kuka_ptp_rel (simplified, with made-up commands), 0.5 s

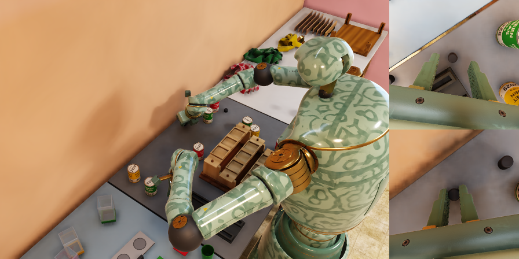R joints 89 4 -105 56 -146 78 68, 678 -70 28, 44 -19 -88, -40 -92 0, 17. L joints 71 64 -80 122 86 -102 -43, 453 320 64, 17 17 -97, 71 -71 0, 46. Torso joints 215. Base. Camera -32 890 1142, 41 -59 -70, -82 -58 2

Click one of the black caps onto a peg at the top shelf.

R: PTP_REL {A1 10.94, A2 8.95, A3 -5.97, A4 30.37, A5 -2.17, A6 14.85, A7 17.24}
R: GRIP(0.0)
L: PTP_REL {A1 -0.03, A2 -0.01, A3 0.00, A4 -0.06, A5 -0.04, A6 0.07, A7 -0.07}
